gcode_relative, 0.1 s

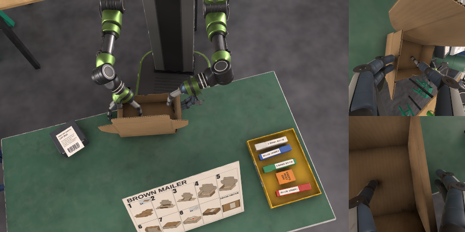R 483 -149 821, 47 -2 -88, 10 -99 7, 123, tips 0 -73 144, 12 67 147, -12 67 147. L 468 86 958, 31 -54 -78, 20 -77 61, 51, tips 0 34 146, 12 -33 147, -12 -35 147. Base. Camera 1007 178 2210, -36 -7 -93, -9 100 -4

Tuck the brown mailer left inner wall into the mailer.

T1 G91 G1 X0.0 Y0.0 Z0.0 A0.0 B0.0 C0.0 S108.4
T1 M100 (thumb) 0.0 1.3 1.2
T2 G91 G1 X-4.9 Y22.7 Z-3.4 A-0.6 B-0.5 C0.1 S48.8
T2 M100 (middle) 0.0 1.8 0.5
